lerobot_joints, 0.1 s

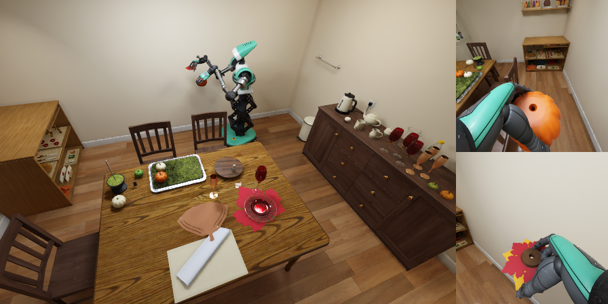R joints 53 13 -20 105 -13 -105 74, 611 -209 402, 54 13 -83, 49 -85 19, 62, tips 14 -6 125, 15 97 126, 6 45 63, -10 43 56, -22 42 51. L joints 54 43 -16 119 46 -102 75, 522 216 430, 27 -46 -84, -86 -51 1, 96, tips 15 19 119, 21 -108 123, 4 -108 125, -13 -105 122, -27 -100 105. Torso joints 295. Base. Camera 609 2433 1414, -14 -72 -68, -99 15 5
{"right_j1.pos": 52.9, "right_j2.pos": 12.5, "right_j3.pos": -20.3, "right_j4.pos": 105.3, "right_j5.pos": -13.0, "right_j6.pos": -104.9, "right_j7.pos": 74.1, "right_grip.pos": 64, "right_thumb_x.pos": 14.3, "right_thumb_y.pos": -5.8, "right_thumb_z.pos": 124.6, "right_index_x.pos": 15.4, "right_index_y.pos": 96.7, "right_index_z.pos": 125.8, "right_middle_x.pos": 6.4, "right_middle_y.pos": 45.0, "right_middle_z.pos": 63.0, "right_ring_x.pos": -10.4, "right_ring_y.pos": 43.0, "right_ring_z.pos": 55.7, "right_little_x.pos": -22.0, "right_little_y.pos": 41.8, "right_little_z.pos": 50.6, "left_j1.pos": 54.4, "left_j2.pos": 42.7, "left_j3.pos": -15.6, "left_j4.pos": 119.1, "left_j5.pos": 46.4, "left_j6.pos": -102.1, "left_j7.pos": 75.4, "left_grip.pos": 100, "left_thumb_x.pos": 14.7, "left_thumb_y.pos": 19.0, "left_thumb_z.pos": 119.1, "left_index_x.pos": 21.0, "left_index_y.pos": -107.6, "left_index_z.pos": 123.5, "left_middle_x.pos": 3.7, "left_middle_y.pos": -107.9, "left_middle_z.pos": 124.8, "left_ring_x.pos": -13.1, "left_ring_y.pos": -105.1, "left_ring_z.pos": 122.4, "left_little_x.pos": -27.4, "left_little_y.pos": -99.5, "left_little_z.pos": 104.9, "t1.pos": 295.4, "forward.pos": 0.0, "left.pos": 0.0, "turn_left.pos": 0.0}

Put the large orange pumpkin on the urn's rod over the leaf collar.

{"right_j1.pos": 52.9, "right_j2.pos": 12.5, "right_j3.pos": -20.4, "right_j4.pos": 105.4, "right_j5.pos": -13.0, "right_j6.pos": -105.0, "right_j7.pos": 74.2, "right_grip.pos": 48, "right_thumb_x.pos": 14.7, "right_thumb_y.pos": 3.1, "right_thumb_z.pos": 126.3, "right_index_x.pos": 14.8, "right_index_y.pos": 87.3, "right_index_z.pos": 127.2, "right_middle_x.pos": 6.4, "right_middle_y.pos": 44.5, "right_middle_z.pos": 63.2, "right_ring_x.pos": -10.2, "right_ring_y.pos": 42.5, "right_ring_z.pos": 55.8, "right_little_x.pos": -21.6, "right_little_y.pos": 41.8, "right_little_z.pos": 50.5, "left_j1.pos": 54.4, "left_j2.pos": 42.8, "left_j3.pos": -15.4, "left_j4.pos": 119.2, "left_j5.pos": 46.5, "left_j6.pos": -102.1, "left_j7.pos": 75.4, "left_grip.pos": 100, "left_thumb_x.pos": 12.2, "left_thumb_y.pos": 9.1, "left_thumb_z.pos": 121.2, "left_index_x.pos": 19.5, "left_index_y.pos": -101.9, "left_index_z.pos": 125.3, "left_middle_x.pos": 4.9, "left_middle_y.pos": -101.0, "left_middle_z.pos": 125.9, "left_ring_x.pos": -11.8, "left_ring_y.pos": -100.0, "left_ring_z.pos": 123.5, "left_little_x.pos": -27.8, "left_little_y.pos": -100.6, "left_little_z.pos": 103.6, "t1.pos": 295.4, "forward.pos": 18.2, "left.pos": -10.5, "turn_left.pos": 1.3}
